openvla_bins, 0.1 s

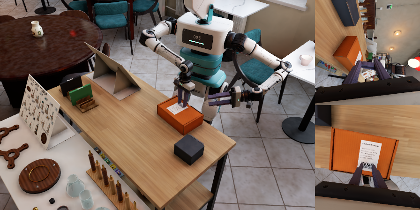R 152 -11 1654, -3 78 62, -65 -49 58, 34. L 303 -25 1534, -98 14 13, -19 -63 -75, 50. Base. Camera 1943, 1 -77 -64

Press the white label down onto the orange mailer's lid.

128 124 125 128 128 128 68 128 128 128 128 128 128 100 128 128 128
